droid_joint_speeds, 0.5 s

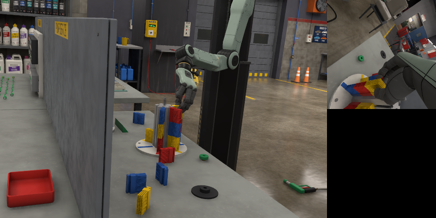R joints 50 8 93 29 -70 -78, 501 -360 186, 13 -34 -93, 95 31 2, 20, tips 20 37 148, 31 75 150, 9 75 150, -13 52 68. Torso joints 835. Base. Camera 1944 -576 510, -97 10 -23, 8 99 7

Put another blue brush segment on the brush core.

[0.23, -0.07, 0.36, -0.03, -0.28, 0.13, 0.72, 0.000, -0.009, 0.000, 0.000, 0.007, 0.000, 0.000, 0.009, 0.000, 0.000, -0.008, 0.023, 0.000, 0.000, 0.000, 0.000]
